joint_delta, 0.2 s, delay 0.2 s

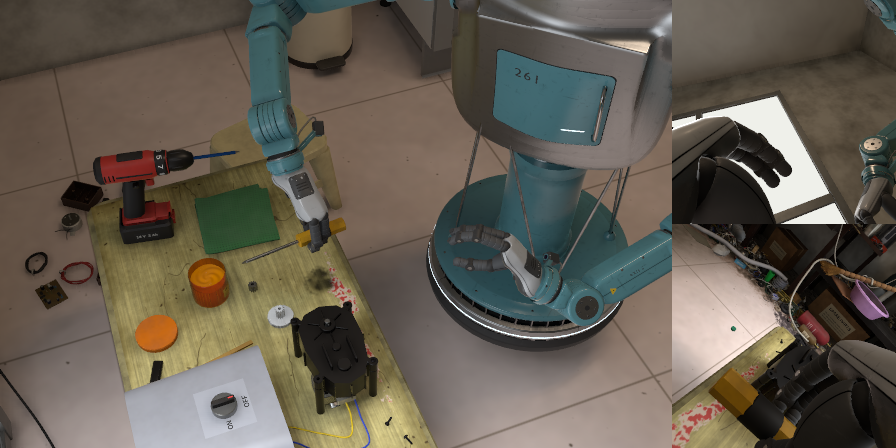R joints 24 70 -26 112 81 -46 -31, 475 -315 182, 0 0 -100, 62 79 0, 19, tips 16 28 124, 22 62 125, 5 62 126. L joints 29 17 -45 79 -18 56 49, 447 -55 241, 18 -97 -14, -14 11 -98, 60, tips 15 -10 124, 21 -84 125, 4 -84 125. Torso joints 109. Camera 1331 165 1314, -59 -30 -75, -42 90 -3

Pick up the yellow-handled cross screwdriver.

R657398447516484337481485t502520494i498488496m500492497 L583416482331499664473500t500500500i500500500m500500500
